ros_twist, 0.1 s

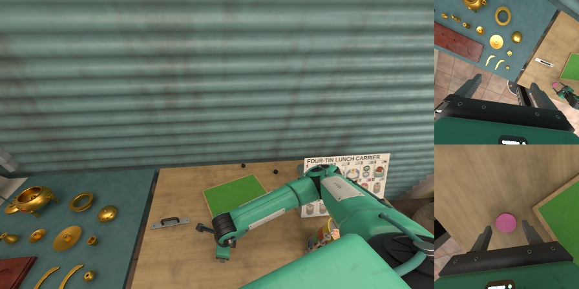R 340 -130 36, 0 -1 -100, 89 -45 0, 68. L 548 404 501, 0 0 -100, 0 -100 0, 110. Base. Head -20 40. Camera 135 -28 790, 72 -26 -65, -34 -94 0

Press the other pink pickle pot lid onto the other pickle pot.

right_twist: {linear: {x: 0.000, y: 0.000, z: 0.000}, angular: {x: 0.00, y: 0.00, z: 0.00}}
right_gripper: {position: 0.068}
left_twist: {linear: {x: 0.000, y: 0.000, z: 0.000}, angular: {x: 0.00, y: 0.00, z: 0.00}}
left_gripper: {position: 0.110}
cmd_vel: {linear: {x: 0.000, y: 0.000}, angular: {z: 0.00}}
head: {pan: 0.00, tilt: 0.00}
